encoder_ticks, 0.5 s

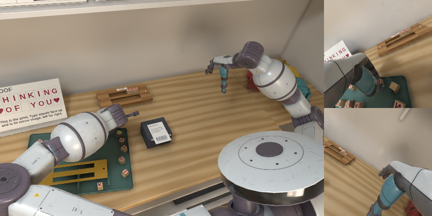R joints 107 55 -40 117 -116 101 -135, 720 -282 245, 0 0 -100, 100 0 0, 119, tips 21 -14 152, 30 130 154, 6 130 155. L joints 145 57 -116 119 56 -68 84, 743 248 38, 0 0 -100, -98 -22 0, 3, tips 21 -41 153, 24 -75 154, 9 -54 89. Torso joints 277. Base. Camera -13 418 1018, 60 -35 -72, -39 -91 12
3263,2676,1590,3376,725,3200,516,119,21,-14,152,30,130,154,6,130,155,3695,2699,732,3407,2683,1270,3006,3,21,-41,153,24,-75,154,9,-54,89,277,0,0,2048

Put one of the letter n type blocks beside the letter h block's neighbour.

3263,2676,1591,3376,725,3200,516,119,21,-14,152,30,130,154,6,130,155,3701,2699,737,3407,2693,1264,3001,0,22,-56,149,26,-62,150,9,-54,81,277,0,0,2048
